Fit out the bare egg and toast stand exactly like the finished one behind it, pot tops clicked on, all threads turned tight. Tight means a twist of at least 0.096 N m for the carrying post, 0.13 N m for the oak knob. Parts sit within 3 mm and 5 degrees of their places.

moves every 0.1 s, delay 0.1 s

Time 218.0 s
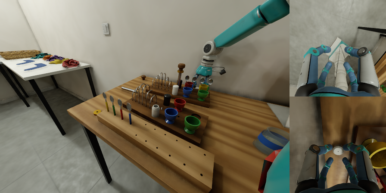C529 R587564393497600507403499475040t500473623i527500623m500527623r474500623e599472329 L393527240501600502455499589049t500531623i531500623m500469623r468500623e374441176 E464530

R500504500
R501504500
R501504499
hold
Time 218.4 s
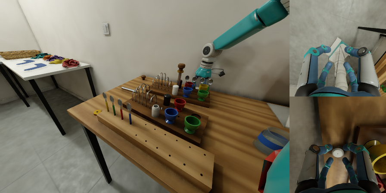C529 R587567393497600507403499475040t500473623i527500623m500527623r474500623e598473330 L393527240501600502455499589049t500531623i531500623m500469623r468500623e374441176 E464530

hold
R500499500t500501500m500499500r501500500
Rt500503499i497500499m500496499r504500499
R500500500499500501500t500509496i488500495m500487495r513500495
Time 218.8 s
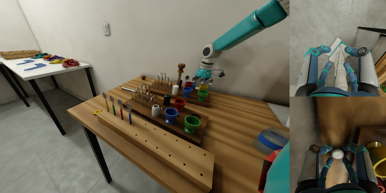C529 R587567393497600508403499475040t500473623i527500623m500527623r474500623e598474330 L393527240501600502455499589049t500531623i531500623m500469623r468500623e374441176 E464530

R500500499t500505500i493500500m500495500r505500500
R500500499500500500500i493500501m500497501r503500501
Rt500501500i498500500m500497500r503500500
Rt500511495i484500492m500483491r518500491
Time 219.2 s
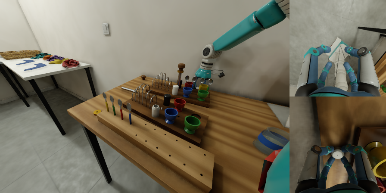C529 R587568393497600507403499475029t500478623i521500622m500521623r479500622e598474330 L393527240501600502455499589049t500531623i531500623m500469623r468500623e374441176 E464530

Rt500519488i474500482m500472481r529500481
Rt500520488i472500481m500471480r530500480
Rm500473482r528500481
Rm500474483r527500483
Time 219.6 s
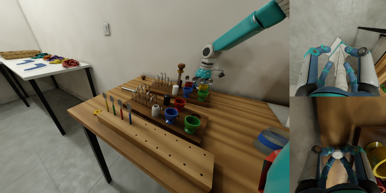C529 R587568393497600507403499475024t500481621i519500621m500518621r482500621e598474330 L393527240501600502455499589049t500531623i531500623m500469623r468500623e374441176 E464530

Rm500476485r525500484
hold
hold
R501495499
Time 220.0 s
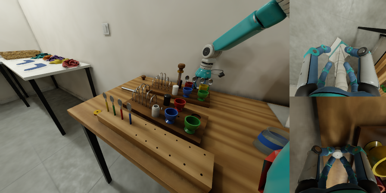C529 R587567393497600507403499475023t500481621i519500621m500517620r483500620e598474330 L393527240501600502455499589049t500531623i531500623m500469623r468500623e374441176 E464530

R500488499
R500481500
R501477500e504484498 Le500499500
R500476500
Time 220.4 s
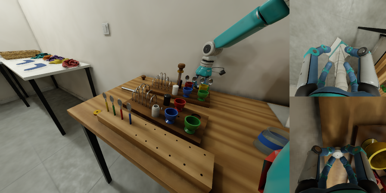C529 R587563393497600507403499475022t500481621i519500621m500517620r483500621e599471329 L393527240501600502455499589049t500531623i531500623m500469623r468500623e374441176 E464530

R500476499
R497475495
R494471490
R487466483
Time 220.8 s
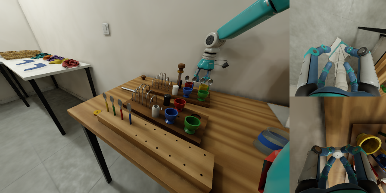C529 R586554392497600507403499475022t500481621i519500621m500517620r483500621e602464327 L393527240501600502455499589049t500531623i531500623m500469623r468500623e374441176 E464530

R481461477
R476462473
R472466470500501500500
R468473468500502500500
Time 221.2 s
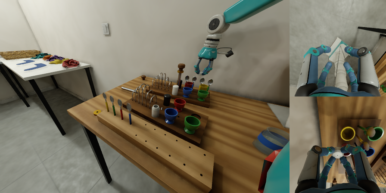C529 R578539383497600507403498475022t500481621i519500621m500517620r483500621e608455321 L393527240501600502455499589049t500531623i531500623m500469623r468500623e374441176 E464530

R465478466500502500500
R463485465500502500500
R461490465500503500500
R461495465499503500500e491495506
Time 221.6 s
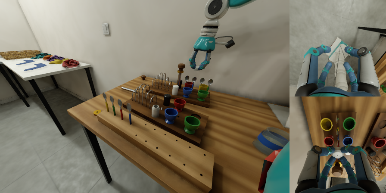C529 R563529369497600508403499477022t500481621i519500621m500517620r483500621e612451317 L393527240501600502455499589049t500531623i531500623m500469623r468500623e374441176 E464530

R460497465499502501500i473499482m500476486r525499483
R459498465500502501500
R460499465500503500500
R460500465499503500500
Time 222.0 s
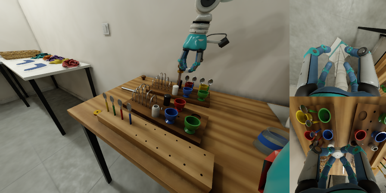C529 R545528354497600508402499481022t500481621i519500621m500517620r483500621e607450320 L393527240501600502455499589049t500531623i531500623m500469623r468500623e374441176 E464530

R459502465499503500500
R460506466i473499482m501476485r526499483
R461510467500502501500i473499481m501476485r526499483e463503519
R465519469500503501500i473499481m501476485r525499483e461508519
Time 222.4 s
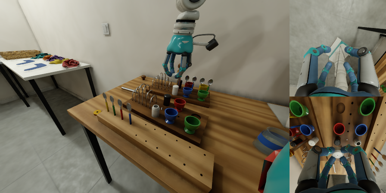C529 R527530340498600507401499485022t500481621i519500621m500516621r483500621e595451328 L393527240501600502455499589049t500531623i531500623m500469623r468500623e374441176 E464530

R469527472500503501500i473499481m501476485r526499483e458513517
R478534480i473499482m501476485r526499483
R487535488500502500500i473499482m501476485r526499483
R494527494i473499482m501476485r526499483
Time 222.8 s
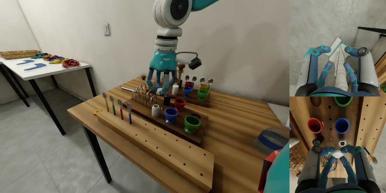C529 R514541328498600507401499488022t500481621i518500620m500517621r483500621e579455336 L393527240501600502455499589049t500531623i531500623m500469623r468500623e375441176 E464530

R499517497i473498482m501476485r526498483
R500507499i473498482m501476485r526498482
R500501500500500501500i473498482m501476485r526498482
Ri473498482m501476485r526498482
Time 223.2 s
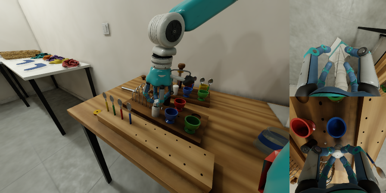C529 R512550327498600507401499490022t500481621i518500621m500517621r483500621e574461337 L393527240501600502455499589049t500531623i531500623m500469623r468500623e374441176 E464530

Ri473498482m501476485r526498482
Ri473498482m501476485r526498482
Ri473498482m501476485r526498482
Ri473498482m501476485r526498482
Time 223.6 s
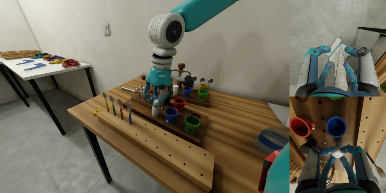C529 R512550327498600507401498490022t500481621i518500621m500517621r483500621e574461337 L393527240501600502455499589049t500531623i531500623m500469623r468500623e374441176 E464530

Ri473498482m501476485r526498482
Ri473498482m501476485r526498482
R501499499501500502500i473498482m501476485r526498482
R501500499503500504500i473498482m501476485r526498482
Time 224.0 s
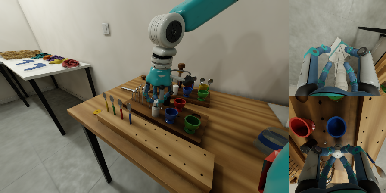C529 R512550327498600507401498490022t500481621i518500621m500517621r483500621e574461337 L393527240501600502455499589049t500531623i531500623m500469623r468500623e374441176 E464530

R501500499503500506500i473498482m501476485r526498482
R500500499503500506500i473498482m501476485r526498482
R500500499503500506500i473498482m501476485r526498482
R500499499503500505500i473498482m501477485r526498482
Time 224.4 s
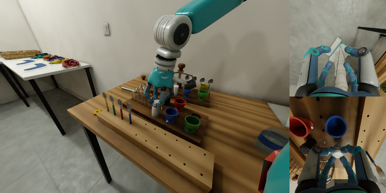C529 R512550327490599511401492490022t500481621i518500621m500517621r483500621e578462337 L393527240501600502455499589049t500531623i531500623m500469623r468500623e374441176 E464530

R501499499502500503500i473498482m501477485r526498482
Ri473498482m501477485r526498482
Ri473498482m501477486r526498482
Ri473498482m501477486r526498482
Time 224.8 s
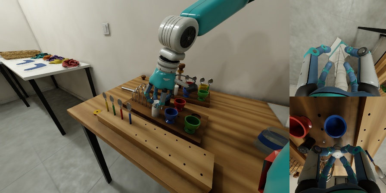C529 R512550327486598514401487489022t500481621i518500621m500517621r483500621e580463336 L393527240501600502455499589049t500531623i531500623m500469623r468500623e374441176 E464530

Ri473498482m501477486r526498482
Rt500517490i473498482m501477485r526498482
Ri473498482m501477485r526498482
Ri473498482m501477486r526497482
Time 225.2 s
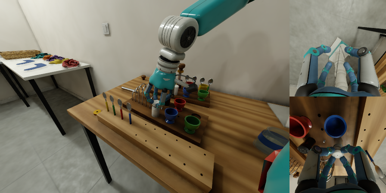C529 R512550327486598514401487489022t500481621i518500621m500517621r483500621e580463336 L393527240501600502455499589049t500531623i531500623m500469623r468500623e374441176 E464530

Ri473497482m501477486r526497482
R500500499501500501500i473497482m501477486r526497482
R499501499502500502500i473497481m501477485r526497481
R500502499i473497481m501477485r526497481
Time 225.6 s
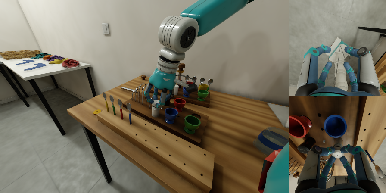C529 R512551327485598515401487489022t500481621i518500621m500517621r483500621e580463336 L393527240501600502455499589049t500531623i531500623m500469623r468500623e374441176 E464530

R500502499i473497481m501477485r526497481
R501502499i473497482m501477486r526497482
R501502499i473497482m501477486r526497482
R500503499i473497481m501477485r526497481
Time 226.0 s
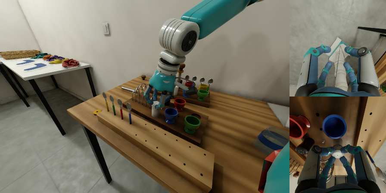C529 R512552327484597516402486489022t500481621i518500620m500517621r483500621e580464336 L393527240501600502455499589049t500531623i531500623m500469623r468500623e374441176 E464530

R500503500i473497481m501477485r526497481
R500503500i473497481m501477485r526497481
R500504499i473497482m502477486r526497482
R501504499i473497482m502477486r526497482
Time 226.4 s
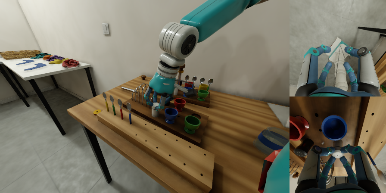C529 R512554327484597516402486489022t500481621i518500620m500517621r483500621e579465337 L393527240501600502455499589049t500531623i531500623m500469623r468500623e374441176 E464530

R501506500i473497482m502477486r526497482
R501508500i473497482m502477486r526497482
R501509500i473497482m502477486r526497482
R501509500i474500484m500475483r526500483
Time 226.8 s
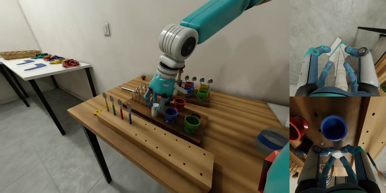C529 R511554327484597517402485489022t500481620i518500620m500516620r483500621e579466337 L393527240501600502455498589049t500531623i531500623m500469623r468500623e374441177 E464530

hold
R501507500
R501504500
R501502500
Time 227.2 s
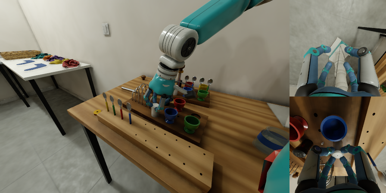C529 R511554327483597517402485489022t500481620i518500620m500516620r483500621e579466337 L393527240501600502455498589049t500531623i531500623m500469623r468500623e374441177 E464530

R501500500
R501499499
hold
hold
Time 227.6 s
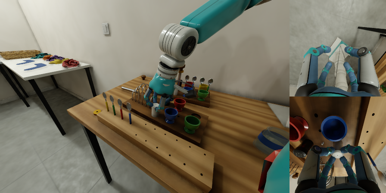C529 R512554327484597516402486489022t500481620i518500620m500516620r483500621e579466337 L393527240501600502455499589049t500531623i531500623m500469623r468500623e374441176 E464530

Rt500512494i482500491m500483490r518500490
Rt500503499i495500498m500496498r505500498
Rt500499500i501500500m500501500r499500500
Rt500498500i502500500m500502500r497500500
Rt500497500i503500500m500503500r496500500
Rt500495500i505500500m500507500r493500500
Rt500491501i509500501m500513502r488500502
